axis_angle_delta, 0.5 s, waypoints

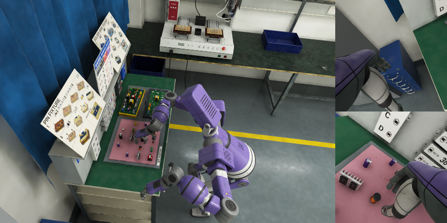R 552 -34 70, 0 0 -100, 100 -5 0, 38, tips 15 20 124, 24 73 126, 6 73 125, -10 41 66. L 420 380 197, 0 0 -100, -97 -26 0, 96, tips 15 12 123, 21 -106 124, 4 -106 125, -13 -107 122. Base. Camera 373 950 1480, 1 -68 -73, -100 -7 6

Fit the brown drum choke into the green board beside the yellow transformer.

right position: -0.1 2.0 -2.9; rotation: 0.65 0.52 -0.56 0.1; gripper: 1.7; thumb: 0.0 1.1 0.0; index: 0.0 -1.2 0.0; middle: 0.1 -1.0 0.0; ring: 0.0 0.0 -0.1
base: 0.0 0.0 0.0
